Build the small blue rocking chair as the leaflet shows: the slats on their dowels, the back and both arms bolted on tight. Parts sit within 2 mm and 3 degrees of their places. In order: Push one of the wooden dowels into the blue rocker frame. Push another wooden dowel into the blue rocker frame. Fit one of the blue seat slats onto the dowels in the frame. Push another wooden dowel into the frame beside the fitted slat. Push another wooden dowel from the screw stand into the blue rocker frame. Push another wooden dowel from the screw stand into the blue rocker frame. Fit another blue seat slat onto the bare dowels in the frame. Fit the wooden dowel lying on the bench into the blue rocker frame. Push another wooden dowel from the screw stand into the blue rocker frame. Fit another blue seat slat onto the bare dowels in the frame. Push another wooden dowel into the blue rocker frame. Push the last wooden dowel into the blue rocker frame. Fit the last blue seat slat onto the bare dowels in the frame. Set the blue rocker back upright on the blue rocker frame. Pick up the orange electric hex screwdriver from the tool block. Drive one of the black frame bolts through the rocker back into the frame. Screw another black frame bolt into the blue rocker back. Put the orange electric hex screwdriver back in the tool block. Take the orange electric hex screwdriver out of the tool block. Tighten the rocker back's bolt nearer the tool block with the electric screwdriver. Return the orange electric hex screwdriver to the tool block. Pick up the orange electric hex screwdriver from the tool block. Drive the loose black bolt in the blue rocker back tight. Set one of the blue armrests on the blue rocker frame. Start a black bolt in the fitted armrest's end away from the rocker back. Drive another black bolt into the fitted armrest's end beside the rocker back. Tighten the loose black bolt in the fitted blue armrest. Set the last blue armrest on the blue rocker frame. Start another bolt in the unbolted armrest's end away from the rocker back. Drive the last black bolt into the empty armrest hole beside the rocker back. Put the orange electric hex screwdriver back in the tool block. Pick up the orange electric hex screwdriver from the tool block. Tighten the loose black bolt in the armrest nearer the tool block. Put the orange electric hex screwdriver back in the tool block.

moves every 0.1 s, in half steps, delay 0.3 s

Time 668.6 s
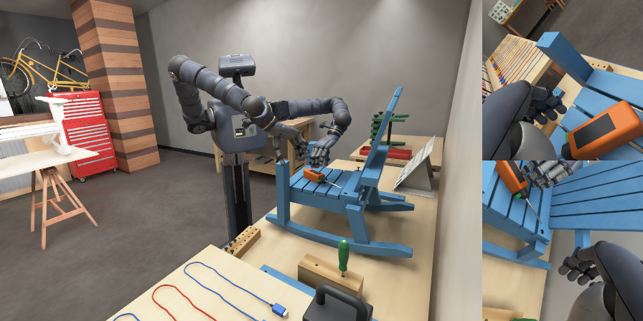C518 R538563442519592465588500548063t515508624i521586625m504586625r488587622l474582611e447481477 L584587502493599489586512550064t515492625i521414625m504414625r487413622l473411609e631535594

L537444506504462499500
L537444506506462500500
L538446507506462500500
L540446506504464499500
L538444504504464499500
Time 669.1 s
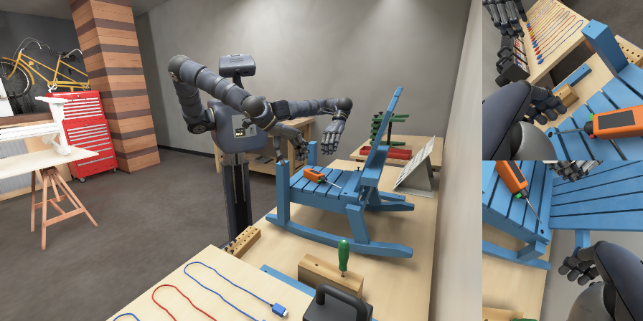C518 R538563442519592465588500548063t515508624i521586625m504586625r488587622l474582611e447481477 L595572504496600492563509577064t515492625i521414625m504414625r487413622l473411609e628537602

L537444506506462500500
L537444506506462500500
L540446506504462499500
L538446504504464499500
L538446504504464499500
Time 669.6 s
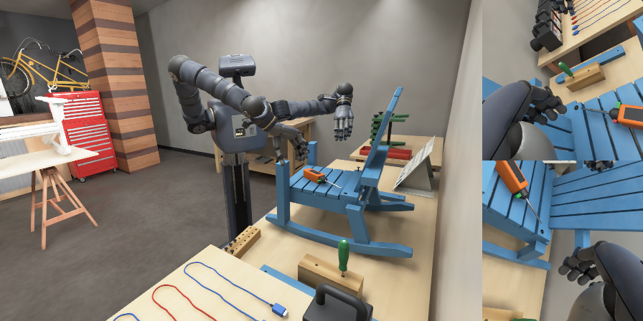C518 R538563442519592465588500548063t515508624i521586625m504586625r488587622l474582611e447481477 L605557506498600495533505594064t515492625i521414625m504414625r487413622l473411609e628537603

L537446506504464499500
L531454506504470499500
L523468503503478500500
L511482500503488500500
hold
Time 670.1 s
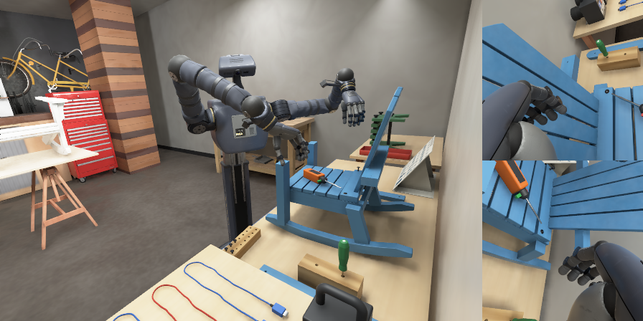C518 R538563442519592465588500548063t515508624i521586625m504586625r488587622l474582611e447481477 L616543507500600499500501600064t515492625i521414625m504414625r487413622l473411609e629534599

hold
hold
R501500501 L499500501
R511504506499498496500
R531510514497496492500
R554518525497496486500
